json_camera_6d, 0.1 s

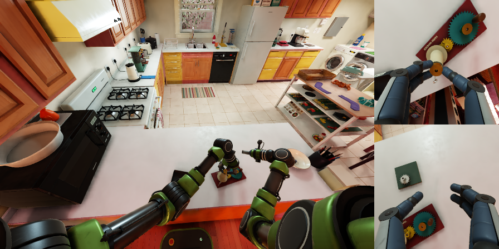R 422 192 843, 6 16 99, 99 13 -8, 54, tips 0 -36 146, 12 35 147, -12 35 147. L 242 294 785, -1 69 72, 84 40 -37, 15, tips 0 18 144, 12 -15 146, -12 -14 146. Base. Camera 1808, 1 -69 -72
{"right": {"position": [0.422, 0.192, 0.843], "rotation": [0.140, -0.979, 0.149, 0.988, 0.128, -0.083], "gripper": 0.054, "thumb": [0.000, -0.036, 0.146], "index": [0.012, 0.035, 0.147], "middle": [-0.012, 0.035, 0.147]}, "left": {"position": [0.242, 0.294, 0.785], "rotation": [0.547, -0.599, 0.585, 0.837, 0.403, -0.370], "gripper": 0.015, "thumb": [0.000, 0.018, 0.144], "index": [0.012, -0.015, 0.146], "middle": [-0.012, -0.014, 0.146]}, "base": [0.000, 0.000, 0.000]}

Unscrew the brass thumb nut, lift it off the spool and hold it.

{"right": {"position": [0.422, 0.192, 0.843], "rotation": [0.140, -0.979, 0.150, 0.988, 0.128, -0.084], "gripper": 0.055, "thumb": [0.000, -0.036, 0.146], "index": [0.012, 0.035, 0.147], "middle": [-0.012, 0.035, 0.147]}, "left": {"position": [0.242, 0.293, 0.785], "rotation": [-0.002, -0.725, 0.689, 1.000, 0.006, 0.009], "gripper": 0.000, "thumb": [0.000, 0.003, 0.139], "index": [0.012, -0.004, 0.142], "middle": [-0.012, -0.004, 0.142]}, "base": [0.000, 0.000, 0.000]}
